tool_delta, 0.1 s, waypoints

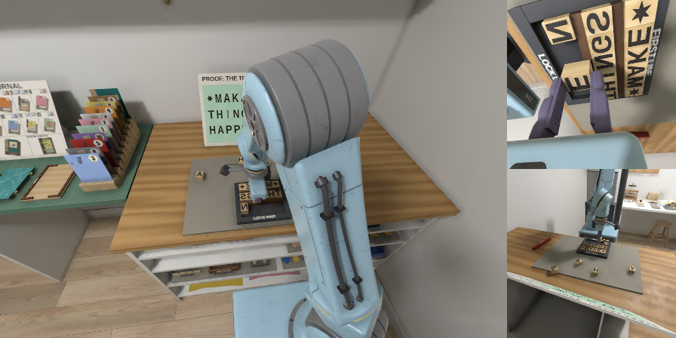R 7 535 416, 0 100 1, -12 -1 99, 29. Camera 620, 0 72 69, 100 0 0

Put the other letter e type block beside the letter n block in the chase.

R510490505500501499472
